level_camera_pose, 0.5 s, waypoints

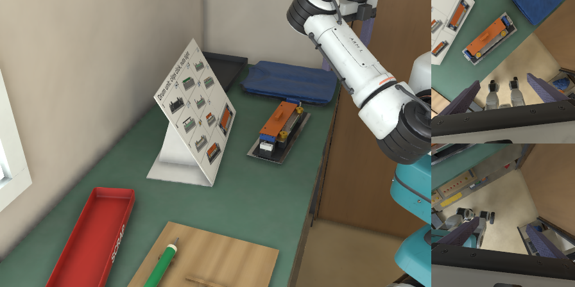R 677 461 1187, 0 100 0, 82 0 57, 128. L 357 482 1144, 0 100 0, 82 0 57, 128. Base. Camera 782, 0 55 83, 100 -1 0
R669615547500600500582500557128 L589620536500600500582500557128 B500500500

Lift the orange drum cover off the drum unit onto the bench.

B538495356
